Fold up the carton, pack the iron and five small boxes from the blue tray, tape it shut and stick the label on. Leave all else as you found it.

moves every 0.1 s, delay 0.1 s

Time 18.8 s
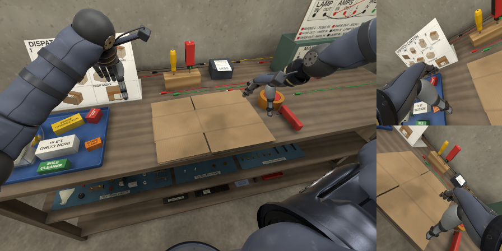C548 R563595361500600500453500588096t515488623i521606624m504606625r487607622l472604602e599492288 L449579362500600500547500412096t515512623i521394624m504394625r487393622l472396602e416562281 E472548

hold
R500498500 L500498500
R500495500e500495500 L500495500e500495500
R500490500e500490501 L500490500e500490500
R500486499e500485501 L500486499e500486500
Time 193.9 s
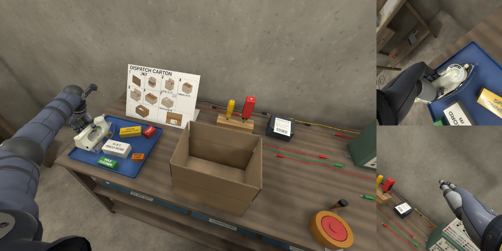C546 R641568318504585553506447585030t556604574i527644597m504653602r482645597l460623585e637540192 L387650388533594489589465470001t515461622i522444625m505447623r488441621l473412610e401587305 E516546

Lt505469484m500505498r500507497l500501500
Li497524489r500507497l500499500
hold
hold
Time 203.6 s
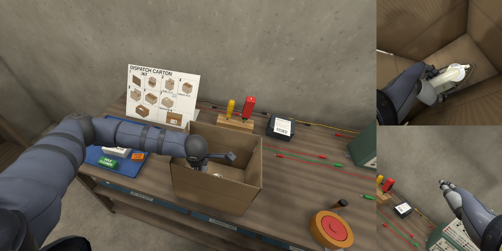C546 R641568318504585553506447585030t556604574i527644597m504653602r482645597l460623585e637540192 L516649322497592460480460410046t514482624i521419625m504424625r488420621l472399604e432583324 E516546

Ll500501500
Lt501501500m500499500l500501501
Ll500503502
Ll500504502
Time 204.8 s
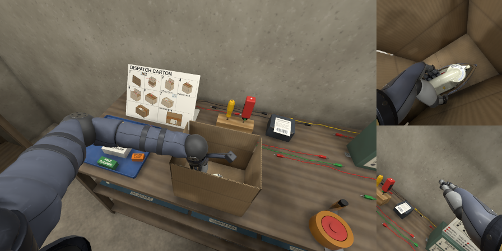C546 R641568318504585553506447585030t556604574i527644597m504653602r482645597l460623585e637540192 L516649322497592460480461410050t515485624i521420625m504421625r488420621l474416611e432582324 E516546

hold
L499498498l497500497
L499487499l497500497
L500474501l498501498
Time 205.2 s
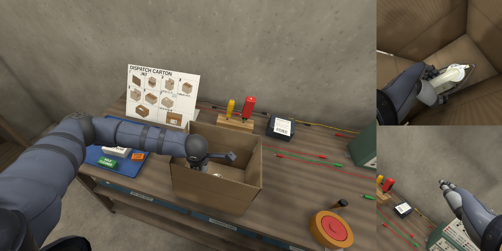C546 R641568318504585553506447585030t556604574i527644597m504653602r482645597l460623585e636540192 L516648322497592460480460411050t515485624i521420625m504421625r488420621l473416608e432582324 E516546

L502464502l500501500e502481506
L505458503l501502502e505479507
L509454505e509477508
L512453508e512475509
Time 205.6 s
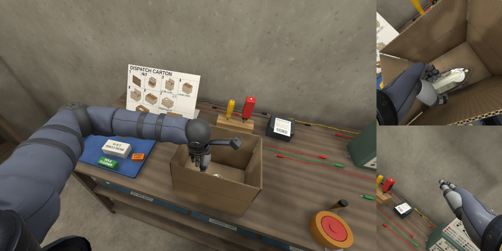C546 R641568318504585553506447585030t556604574i527644597m504653602r482645597l460623585e637540192 L517632323497592460480460410050t515485624i521420625m504420625r488420621l472417608e432576326 E516546

L513452510
L513451510
L513451509
L511455507
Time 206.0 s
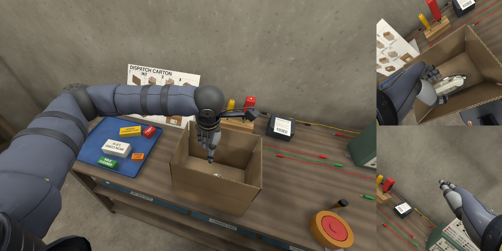C546 R641568318504585553506447585030t556604574i527644597m504653602r482645597l460623585e637540192 L523610327497592460480460410050t515485624i521420625m504421625r488420621l472418609e438564330 E516546

L507472504
hold
hold
hold
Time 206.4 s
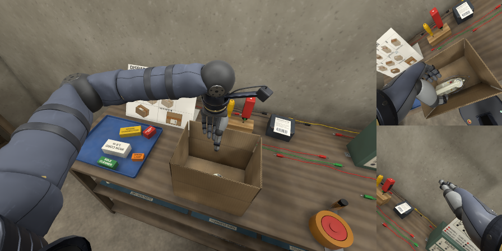C546 R641568318504585553506447585030t556604574i527644597m504653602r482645597l460623585e636540192 L526600329497592460480460410050t515485624i521420625m504421625r488420621l472418609e442558331 E516546

L499500500
hold
L500500501
L500501501
hold
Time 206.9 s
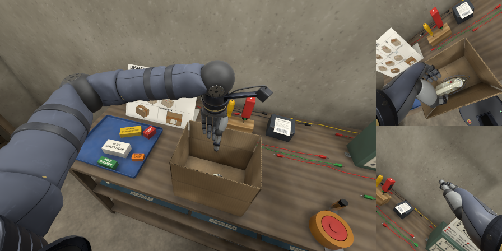C546 R641568318504585553506447585030t556604574i527644597m504653602r482645597l460623585e637540192 L525600329497592460480460410050t515485624i521420625m504421625r488420621l472418609e442558331 E516546

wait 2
Lt500501501i500499501
Lt500507502i501493502m500496501r500506499l500501500
Lt500516501i502483501m501487501r501526487l503516498
Lt500522499i502481500m502478501r502537468l506538483
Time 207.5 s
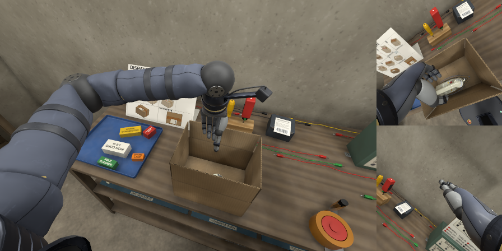C546 R641568318504585553506447585030t556604574i527644597m504653602r482645597l460623585e637540192 L525600329497592460480460410054t515488625i521418626m504420625r488421621l472418609e442559331 E516546

Lt500520497i502483497m502478499r502531453l506541461
Li501490498r502513461l504525457
Lr501503478l500504471
Ll500500489
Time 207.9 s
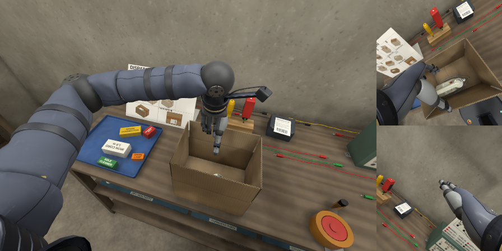C546 R641568318504585553506447585030t556604574i527644597m504653602r482645597l460623585e637540192 L525600329497592460480460410096t515511623i523396625m506396625r490460575l479462573e442559331 E516546

Lr500500498l501500498
Lr500500498l501500497
Ll500499497
hold
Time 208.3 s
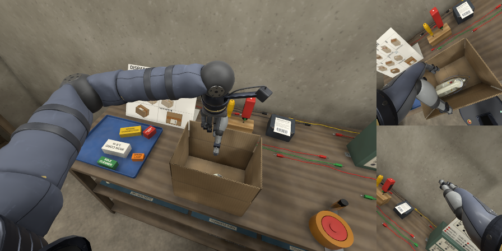C546 R641568318504585553506447585030t556604574i527644597m504653602r482645597l460623585e637540192 L525600329497592460480460410096t515513623i523394624m506394625r490460567l479461561e442559331 E516546

hold
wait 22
L476495500498494502500t500489502i500508501m500506500
L451489501497488504500t500482502i500515501m500513500e460493493
Re500498500 L441487501497487504500i500514500m500513500e453490490
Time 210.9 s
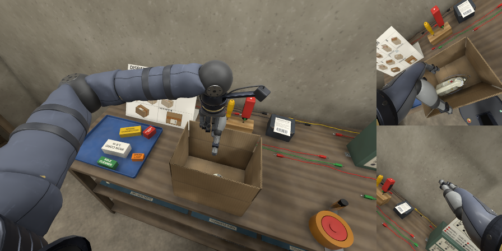C546 R641568318504585553506447585030t556604574i527644597m504653602r482645597l460623585e636539192 L518599329498591458487458410094t515507624i523400625m506397625r490460566l479461560e432558329 E516546

L441489499497487504500t500490500i500510500m500512500
L442490497497487504500t500490500m500506500r500500499l500500499e453491483
Re500499500 L444490497498489504500t500499500r500499500l501500500e450483477
L443493494500490503500m500502500e449487471
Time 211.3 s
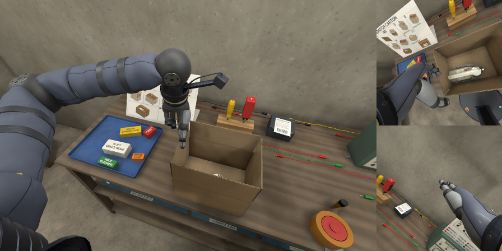C546 R641568318504585553506447585030t556604574i527644597m504653602r482645597l460623585e637540192 L496595328501589455504455411066t515493625i523412625m506411625r490460566l479461560e418555324 E516546

L442494491501491502500
L441496490501493501500
L442497489502493501500
L443498488503493501500
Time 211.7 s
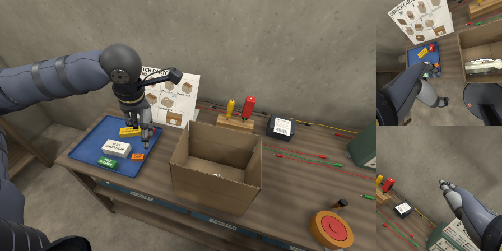C546 R641568318504585553506447585030t556604574i527644597m504653602r482645597l460623585e637540192 L471592325505590456518456412066t515494625i523413626m506412625r490459566l479461560e394551309 E516546

L444498488503494501500
L445498488503494501500
L444498488503494501500
L443498488502494501500
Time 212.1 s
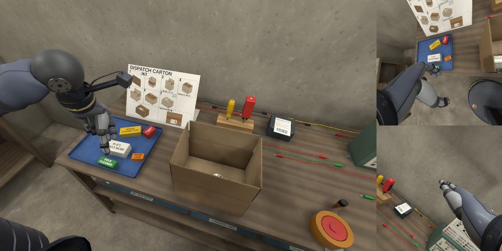C546 R641568318504585553506447585030t556604574i527644597m504653602r482645597l460623585e637540192 L446591320509592462527461412066t515494625i523413626m506412625r490459566l479461560e376553283 E516546

L443498488502494501500
L444498488503493501500
L444497488504493501500
L444497488503494500500e502505442
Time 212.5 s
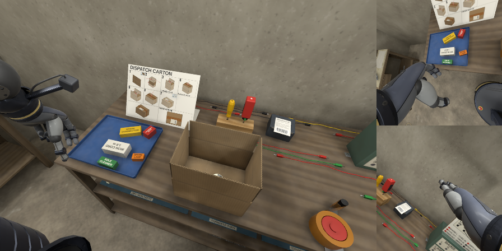C546 R641568318504585553506447585030t556604574i527644597m504653602r482645597l460623585e637540192 L421591315512593467536465414066t515494625i523413626m506413625r490459566l479461560e369553253 E516546

L444498488503494500500e506507449
L444499488503493501500e509508457
L444499488503493501500e509508462
L444498488503494501500e509506468
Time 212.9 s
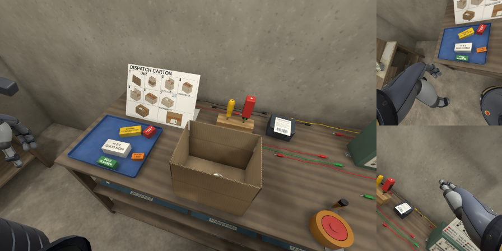C546 R641568318504585553506447585030t556604574i527644597m504653602r482645597l460623585e637540192 L393590309515595473546469417066t515494625i523413626m506413625r490459566l479461560e372556225 E516546

Re500499500 L444498488503494501500e509504475
L444497488503493501500e507508483
L444499488503493501500e506510487
L444499488503494501500e504509492
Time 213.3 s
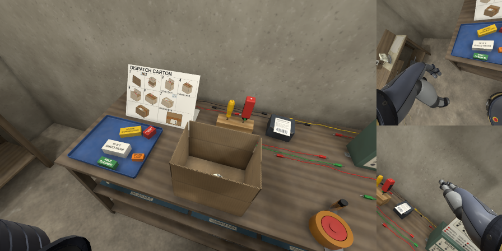C546 R641568318504585553506447585030t556604574i527644597m504653602r482645597l460623585e637540192 L371589304517596479553473420066t515494625i523413626m506413625r490459566l479461560e375559218 E516546

L444499488504493501500e503505494
L445500487505491501500e502504496
L445502486506490502500e503504494
L446506484508488503500e504510494
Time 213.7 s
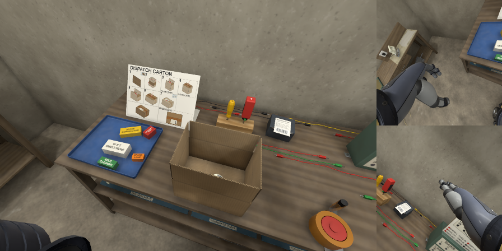C546 R641568318504585553506447585030t556604574i527644597m504653602r482645597l460623585e637540192 L346589299518597486562478425066t515494625i523413626m506413625r490459566l479461560e376562215 E516546

L447510482510485504500
L448512480512483504500
L452513481513483504500
L471508489508489504500
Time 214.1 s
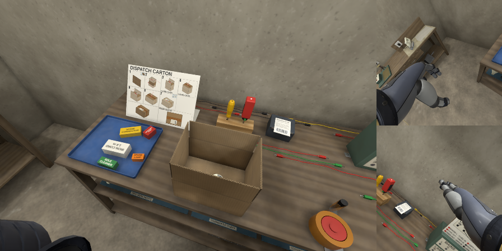C546 R641568318504585553506447585030t556604574i527644597m504653602r482645597l460623585e637540192 L322593291515599504578491438066t515494625i523413626m506413625r490459566l479461560e378567212 E516546

L491502497
hold
hold
hold
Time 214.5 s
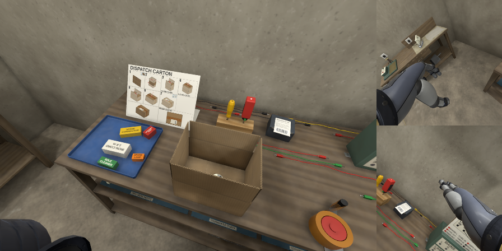C546 R641568318504585553506447585030t556604574i527644597m504653602r482645597l460623585e637540192 L314595289511599513584497445066t515494625i523413626m506413625r490459566l479461560e379569211 E516546

hold
B500500498
B500500490
B500500479
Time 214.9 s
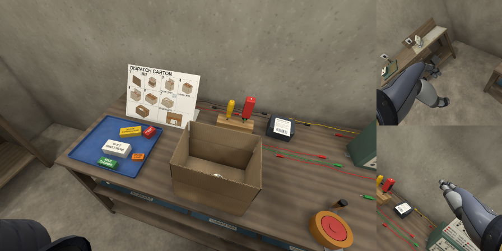C546 R641568318504585553506447585030t556604574i527644597m504653602r482645597l460623585e637540192 L314595289511599512584498445066t515494625i523413626m506413625r490459566l479461560e379569211 E516546

L502500501 B500500467
R501500499 L502500501 B500500457
B500500449
R501500499 L500499501 B500500441
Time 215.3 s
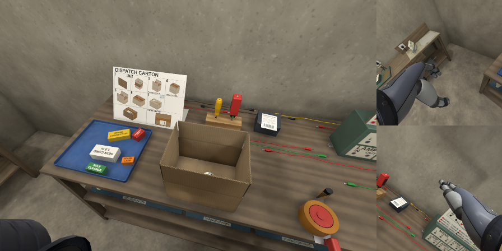C546 R642568318504585553506447585030t556604574i527644597m504653602r482645597l460623585e637540192 L314595289511599513584498445066t515494625i523413626m506413625r490459566l479461560e379569211 E516546

B500500435
L500500501 B500500429
R501500499 B499500426
B499500423
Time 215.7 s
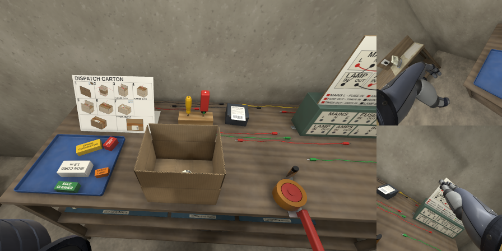C546 R642568318504585553506447585030t556604574i527644597m504653602r482645597l460623585e637539192 L314595289511599512584498445066t515494625i523413626m506413625r490459566l479461560e379569211 E516546

B500500423
L500500500 B500500424
B499500427
B499500431
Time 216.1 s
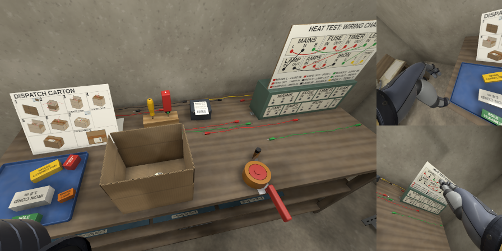C546 R642568317504585553506447585030t556604574i527644597m504653602r482645597l460623585e636539192 L314595289511599512584498445066t515494625i523413626m506413625r490459566l479461560e379569212 E516546

B500500437
B500500444
R499500501 L500500499 B499500452
B499500461
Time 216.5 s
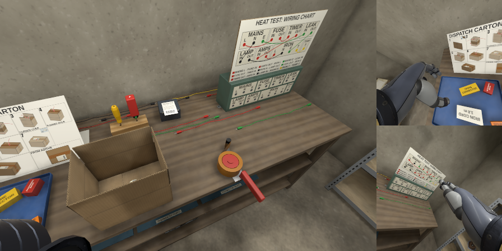C546 R642568317504585553506447585030t556604574i527644597m504653602r482645597l460623585e636539192 L314595290511599512584498445066t515494625i523413626m506413625r490459566l479461560e379569212 E516546

B500500472
L499500499 B500500483
R499500502 L499500498 B500500493
hold
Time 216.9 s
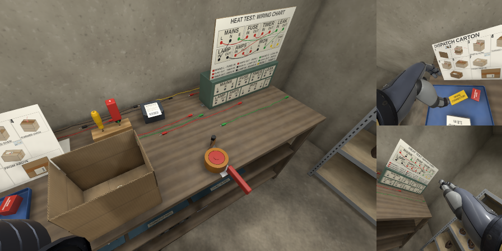C546 R642568318504585553506447585030t556604574i527644597m504653602r482645597l460623585e636539192 L314595289511599512584498445066t515494625i523413626m506413625r490459566l479461560e379569211 E516546

hold
hold
L501525501
L502551503
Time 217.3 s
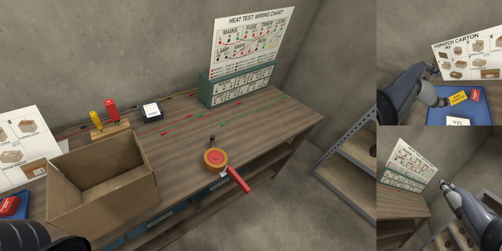C546 R641568318504585553506447585030t556604574i527644597m504653602r482645597l460623585e637540192 L314595289511599512584498445066t515494625i523413626m506413625r490459566l479461560e379569211 E516546

L502560503
L501559503e508526501
L502558503
L503558503
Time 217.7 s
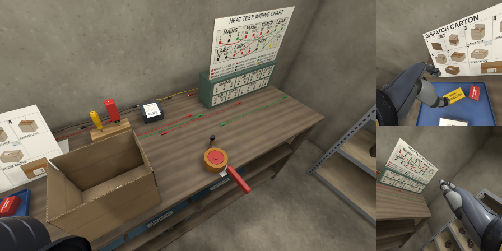C546 R641568318504585553506447585030t556604574i527644597m504653602r482645597l460623585e637540192 L315619290511599512584497445066t515494625i523413626m506413625r490459566l479461560e383579211 E516546

L503558503
L503554504501501500500e502513507
L502533503e499503504
R500499499 L500510501
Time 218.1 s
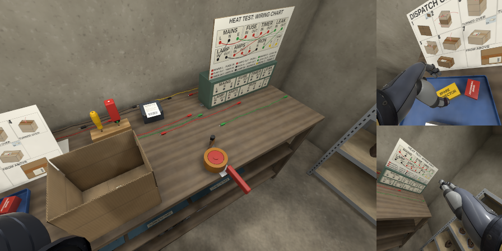C546 R641568318504585553506447585030t556604574i527644597m504653602r482645597l460623585e637540192 L316645292512598513583497444066t515494625i523413626m506413625r490459566l479461560e384587213 E516546

R501500499
hold
hold
L500500500
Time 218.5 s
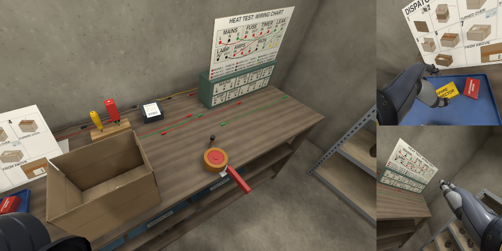C546 R641568318504585553506447585030t556604574i527644597m504653602r482645597l460623585e637540192 L316648292512598513583498444066t515494625i523413626m506413625r490459566l479461560e384587214 E516546

L500508499500499500500e499498500
L500521499e497497503
L500529499500499500500e499503506
L500529499
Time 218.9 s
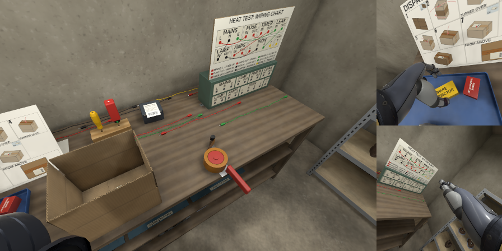C546 R641568318504585553506447585030t556604574i527644597m504653602r482645597l460623585e637540192 L316652292511598513583498445066t515494625i523413626m506413625r490459566l479461560e384587214 E516546

L500526500500499500500
L500525500
L500518500
L500508500
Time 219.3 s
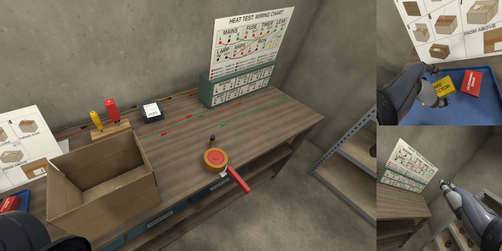C546 R641568318504585553506447585030t556604574i527644597m504653602r482645597l460623585e637540192 L316666291512598513584497446066t515494625i523413626m506413625r490459566l479461560e385592218 E516546

hold
hold
hold
Lt500497500i500504500m500505500
hold
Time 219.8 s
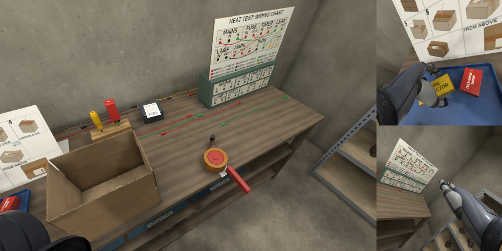C546 R641568318504585553506447585030t556604574i527644597m504653602r482645597l460623585e637540192 L316667291511598513584498446066t515494625i523413626m506413625r490459566l479461560e385593219 E516546

Lt500497500i500504500m500505500
Lt500497500i500504500m500505500
Lt500497500i500505500m500505500
Lt500496500m501505500
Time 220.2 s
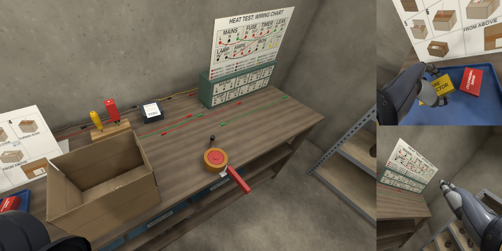C546 R641568318504585553506447585030t556604574i527644597m504653602r482645597l460623585e637540192 L316667291511598513584498446056t515490625i523419626m506420625r490459566l479461560e385593219 E516546

Lt500496500i500505500m501505500
Lt500496500i500505500m500505500
Lt500496500i500505500m500505500
Lt500496500i500506500m499500500
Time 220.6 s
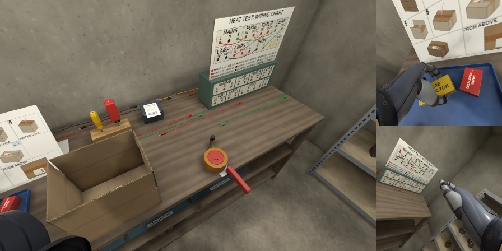C546 R642568318504585553506447585030t556604574i527644597m504653602r482645597l460623585e637540192 L316667291511598513584498446046t515486625i523425626m506425625r490459566l479461560e385593219 E516546

Lt500501500i500502500m500499500
Lt500492499i500503499m500504499r500500499l500500499
Lt501484497i500507498m500508498r500500497l500500497
Lt501478496i499510498m500511497
Lr500500497
Lt501479496i499512498m500511497r499500497l500500498
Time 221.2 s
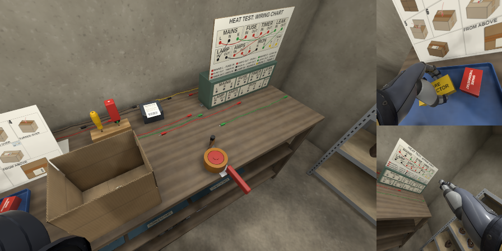C546 R642568318504585553506447585030t556604574i527644597m504653602r482645597l460623585e637540192 L316667291511598513584498446043t515484624i524426625m506426625r491459564l479461557e385593219 E516546

Ll500500498
Li499511498r500500497l501500498
Lr500499497l501499498
hold
Lr500499497l500500498
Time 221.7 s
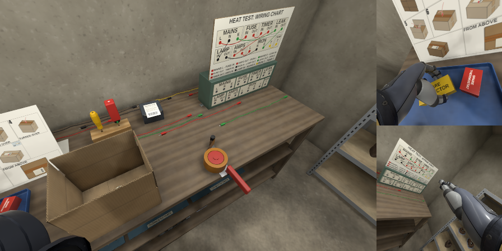C546 R641568318504585553506447585030t556604574i527644597m504653602r482645597l460623585e637540192 L316667291511598513584498446043t515484624i524427625m507426625r490460560l479460555e385593219 E516546

Lt502478496l500500498
L500494500
L500484500
L501471500r499499499l500499499
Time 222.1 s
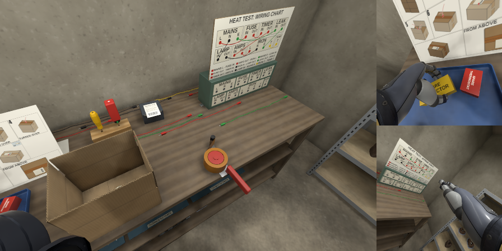C546 R642568318504585553506447585030t556604574i527644597m504653602r482645597l460623585e637540192 L316665291511598513584498446043t515484624i524427625m507426625r490459557l479460552e385592218 E516546

L500458499e494474486
L505451502500501500500e492466485
L514450508500503500500e494467486
L525455514500505500500e498476488
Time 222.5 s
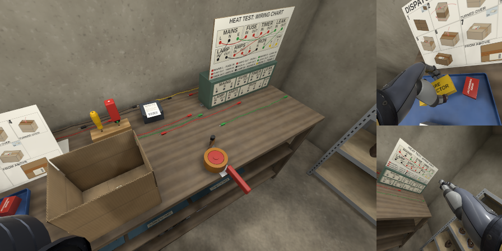C546 R642568318504585553506447585030t556604574i527644597m504653602r482645597l460623585e637540192 L318646292511599513584498445043t515484624i524427625m507426625r490458556l478459551e382581213 E516546

L535463520500508500500e500484491
L542468524500509499500e500488494
L544471524500509499500e499489497
L544471524500510500500e498490499
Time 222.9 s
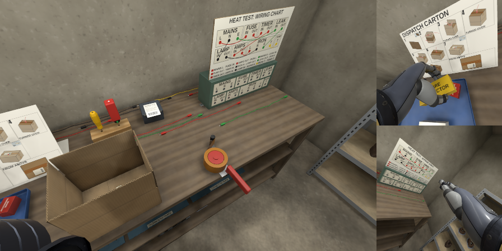C546 R642568318504585553506447585030t556604574i527644597m504653602r482645597l460623585e637540192 L334629301513599512577498436043t515484624i524427625m507426625r490458556l478459551e382573208 E516546

L544471525500510500500e496491503
L544471525500510499500e494491507
L544471525500510499500e492491512
L544471525500510499500e491492514
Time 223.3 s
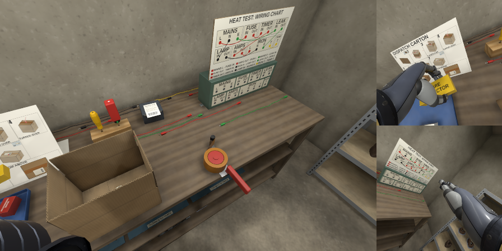C546 R641568318504585553506447585030t556604574i527644597m504653602r482645597l460623585e637540192 L354617312514599510566498425043t515484624i524427625m507426625r490458556l478459551e380569209 E516546

L545471525500510499500e490493518
L546472525500510500500e489493521
L547474524500510500500e489494524
L549478522500512500500e489493526
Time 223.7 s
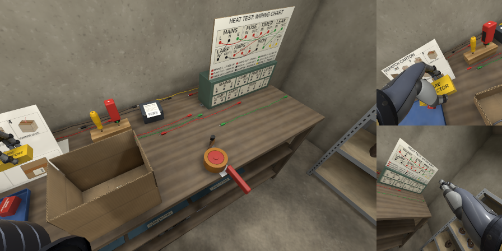C546 R642568318504585553506447585030t556604574i527644597m504653602r482645597l460623585e637540192 L374604323515599507554498416043t515484624i524427625m507426625r490458556l478459551e376565217 E516546

L551483521500513500500e490495530
L553488519500514499500t503478496m499511497r500499499
L555492518500515499500
L556496516500516500500
